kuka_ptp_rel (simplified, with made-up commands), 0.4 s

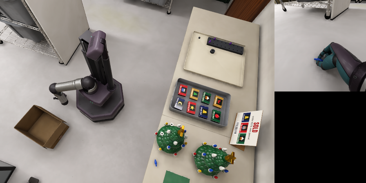R joints 53 109 0 66 57 -49 47, 268 -465 15, 35 -51 -79, -82 -57 0, 0, tips 15 35 124, 16 57 125, 7 44 67, -9 40 59, -21 40 54. Torso joints 216. Base. Camera 392 688 1953, -36 -20 -91, -58 81 5

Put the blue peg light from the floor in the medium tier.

PTP_REL {A1 -0.27, A2 -8.71, A3 -0.22, A4 12.01, A5 -2.02, A6 -1.71, A7 3.71}
GRIP(0.4)
SET_middle({middle_x 0.0, middle_y 0.1, middle_z -1.4})
SET_ring({ring_x -0.9, ring_y 0.8, ring_z -0.5})
SET_little({little_x -0.4, little_y 0.7, little_z -1.1})
